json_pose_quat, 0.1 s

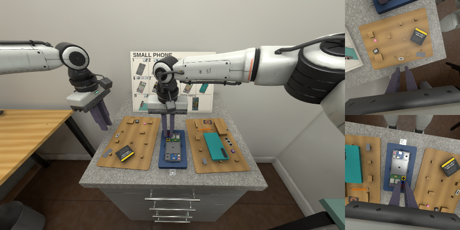R 495 16 36, 0 0 -100, 2 100 0, 12. L 509 267 67, 1 0 -100, -98 18 -1, 17. Base. Head 0 40. Camera 155 0 418, 77 0 -64, 0 -100 0
{"right": {"position": [0.495, 0.016, 0.036], "rotation": [0.000, 0.010, 1.000, 0.002], "gripper": 0.012}, "left": {"position": [0.509, 0.267, 0.067], "rotation": [0.003, -0.639, 0.769, -0.001], "gripper": 0.017}, "base": [0.000, 0.000, 0.000], "head": [0.000, 0.700]}

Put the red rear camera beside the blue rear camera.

{"right": {"position": [0.495, 0.016, 0.035], "rotation": [0.001, 0.010, 1.000, -0.002], "gripper": 0.017}, "head": [0.002, 0.700]}
